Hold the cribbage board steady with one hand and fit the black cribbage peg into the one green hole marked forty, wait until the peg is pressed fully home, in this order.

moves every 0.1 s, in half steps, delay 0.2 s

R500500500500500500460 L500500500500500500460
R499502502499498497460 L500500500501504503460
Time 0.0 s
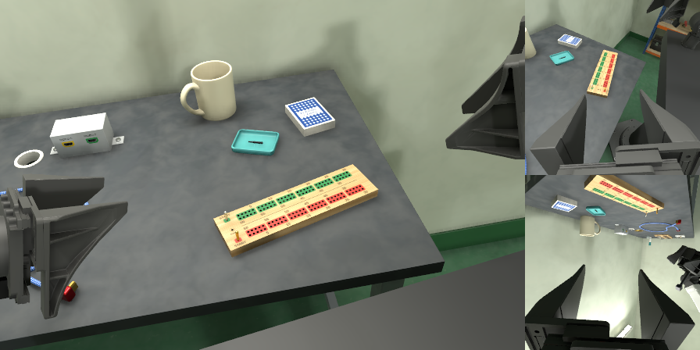C542 R551578354418533547450500413075 L457579332577544546558481421075

R497504501498496495460 L503502499505510510464
R492502505498496493471 L502504501507516515500
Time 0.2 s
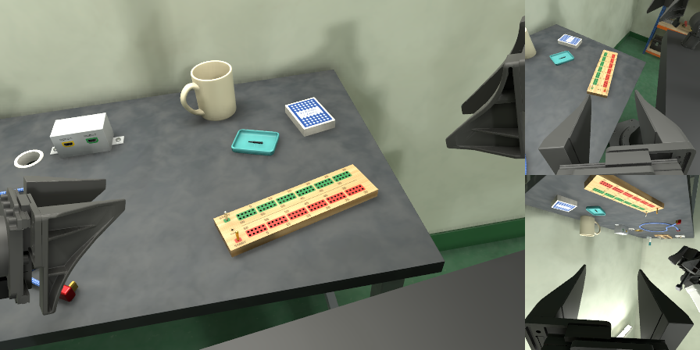C542 R551579355418534547451500413051 L458579332577544546557482420039

R490498511499496491500 L502504501508518518500
R480500518500494489500 L502502501510520519500
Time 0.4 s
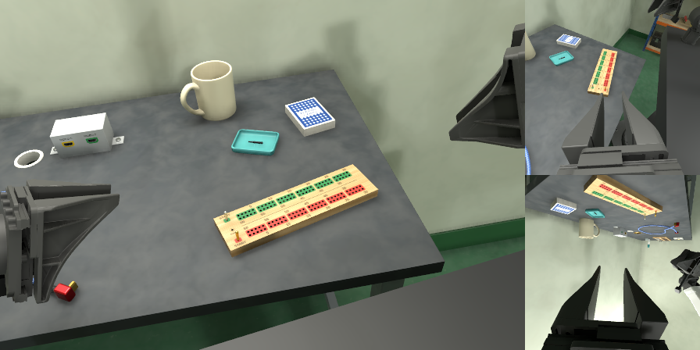C542 R551579355418536545452500412022 L458580332577547543554487417026

R472504524500494489500 L504502500511522521500
R467510526497494490500 L506502502513524524500
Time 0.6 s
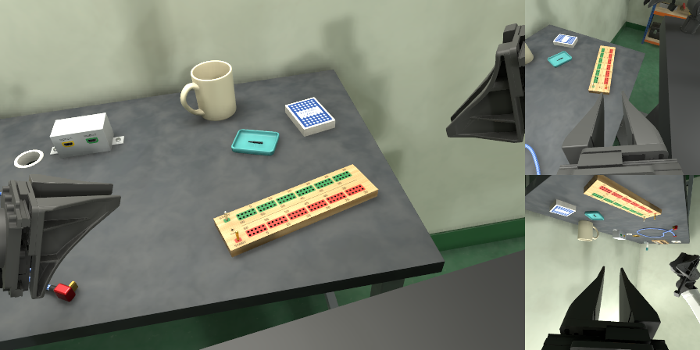C542 R550580356419539544453501412022 L458580332577549541551491415026

R467510531497494490500 L505502504516526527500
R467512533497494490500 L507500505517526530500
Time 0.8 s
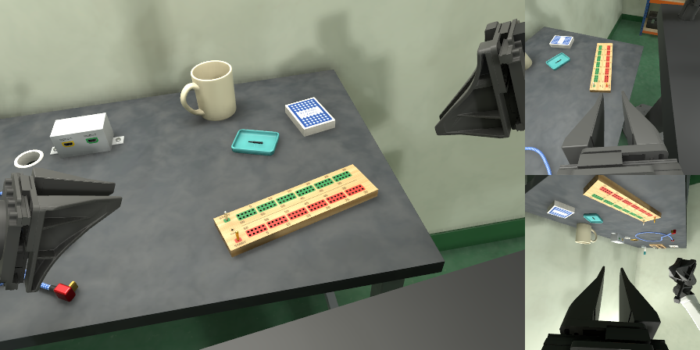C542 R546581359419542541456502410022 L458580332576554537543501410026

R464512534499496491500 L509500505517526530500
R462510533501496492500 L511498506517528530500
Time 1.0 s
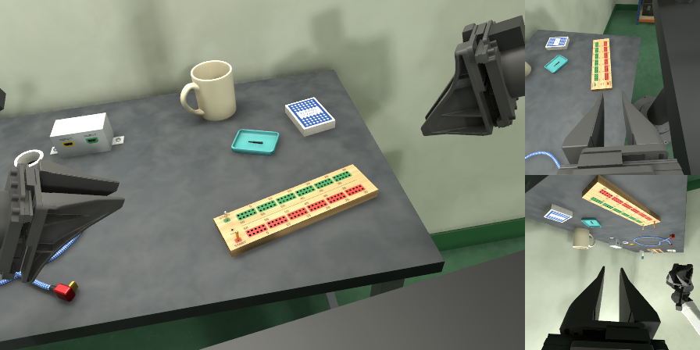C542 R543582362420546538458502409022 L459580333573559533535510407026

R462508533500496494500 L511498506517528530500
R464508534500496494500 L511498506517526528500
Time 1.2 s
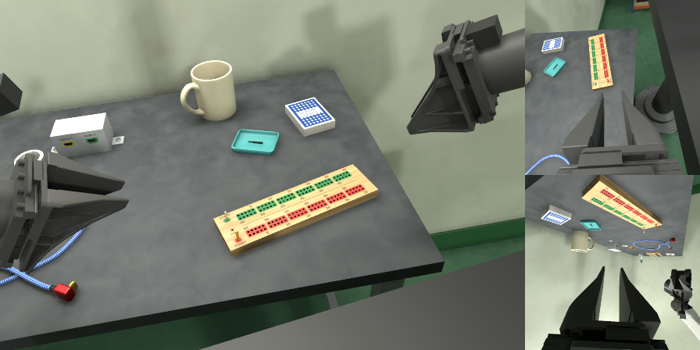C542 R539584364421549537459503409022 L460580333570564530525517405026

R466508534498496493500 L511500506516526527500
R468510535498496493500 L512500509515526529500
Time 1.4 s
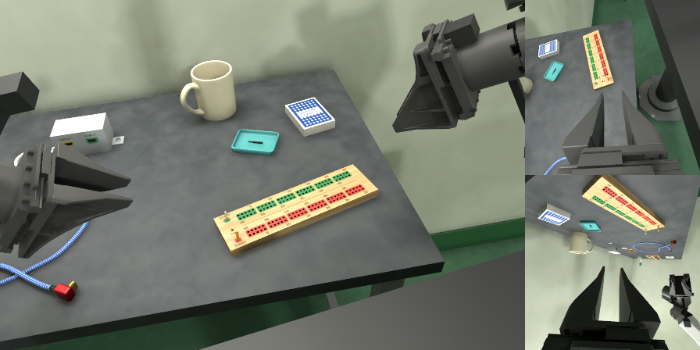C542 R537584367421550536460503408022 L461580334568568528517523404026

R466512534500496494500 L513500511517528530500
R466516534500496494500 L515500512517528528500
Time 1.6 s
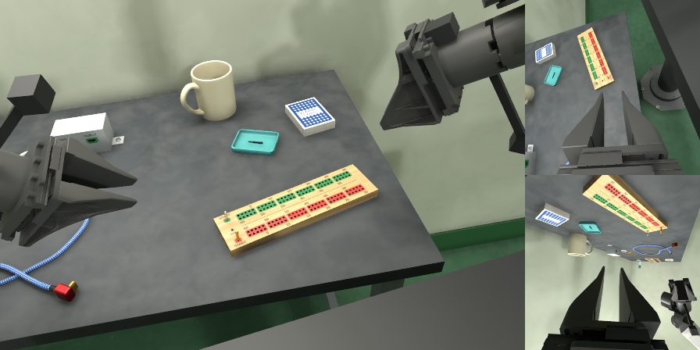C542 R533586371422553534462503408022 L463581334563574525504529404026

R467514533500496494500 L515500512517526528500
R469512533498498493500 L515498512517526530500
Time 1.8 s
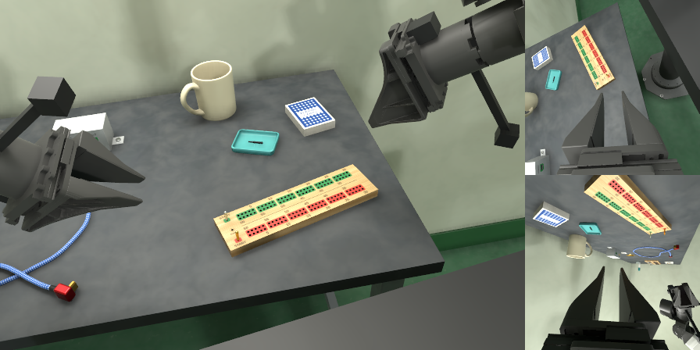C542 R529588374423554533463503407022 L464581335558578523492534406026

R467512533498498493500 L513498511517526530500
R464514534498496493500 L514496514517526528500
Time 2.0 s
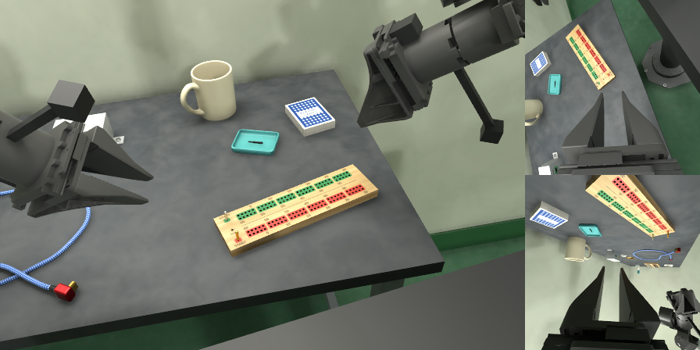C542 R527589377424556531464503407022 L466581336553582522481537409026

R465518532498496493500 L517498513517526528500
R467518533498498493500 L518496515517528528500
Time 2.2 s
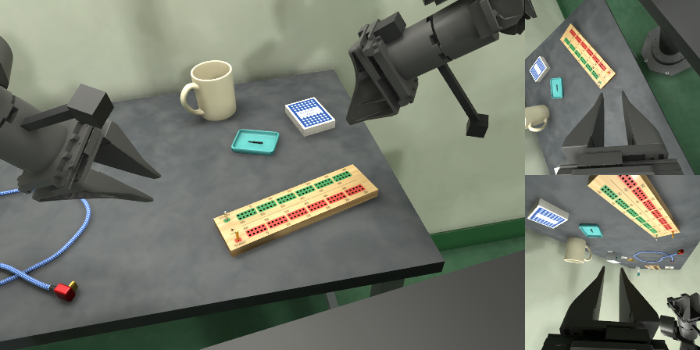C542 R524590379424557531465503406022 L467581337548585522472539412026

R468518529498498493500 L518496515517528528500
R468518529498496493500 L515496516519526528500
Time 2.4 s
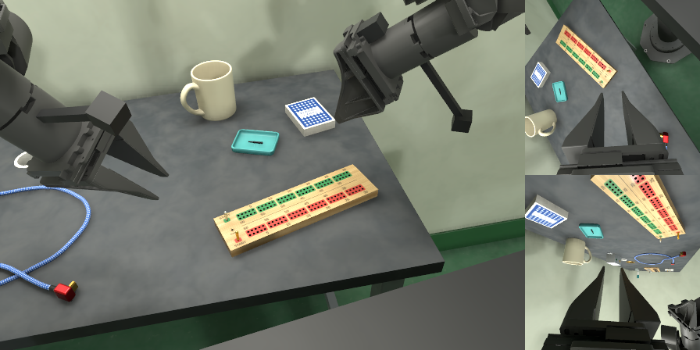C542 R520592383425559529466503406022 L469581338541588523458540419026

R467520531496496492500 L516498514517526528500
R469518531497496490500 L515496516517526528500
